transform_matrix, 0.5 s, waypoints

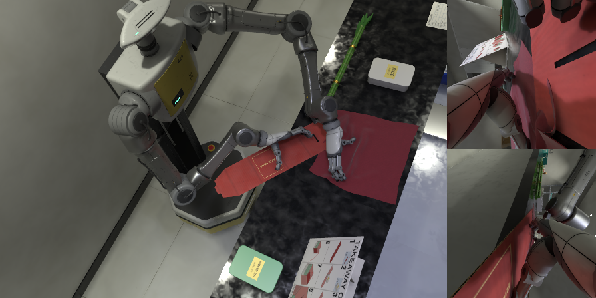R 572 10 -4, 75 -25 -61, 35 93 5, 104, tips 6 -39 114, 21 144 110, 7 143 112, -12 143 108. L 768 64 -4, 71 2 -71, -9 99 -6, 104, tips 6 39 115, 25 -143 112, 7 -143 112, -11 -143 108. Base. Camera 846 -624 1451, -34 33 -88, 88 45 -17
right matrix: -0.559 0.352 0.751 0.572 0.254 0.935 -0.249 0.010 -0.789 0.051 -0.612 -0.004; gripper: 0.104; thumb: 0.006 -0.039 0.114; index: 0.021 0.144 0.110; middle: 0.007 0.143 0.112; ring: -0.012 0.143 0.108
left matrix: -0.702 -0.089 0.706 0.768 -0.105 0.994 0.020 0.064 -0.704 -0.060 -0.708 -0.004; gripper: 0.104; thumb: 0.006 0.039 0.115; index: 0.025 -0.143 0.112; middle: 0.007 -0.143 0.112; ring: -0.011 -0.143 0.108
base: 0.000 0.000 0.000

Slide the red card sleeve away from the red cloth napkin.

right matrix: -0.599 0.186 0.779 0.576 0.149 0.981 -0.120 -0.011 -0.787 0.044 -0.616 -0.011; thumb: 0.006 -0.040 0.114; index: 0.034 0.138 0.115; middle: 0.007 0.143 0.113; ring: -0.011 0.143 0.108
left matrix: -0.703 -0.090 0.705 0.769 -0.101 0.995 0.027 0.066 -0.704 -0.052 -0.708 -0.011; thumb: 0.006 0.038 0.116; index: 0.030 -0.137 0.115; middle: 0.007 -0.142 0.112
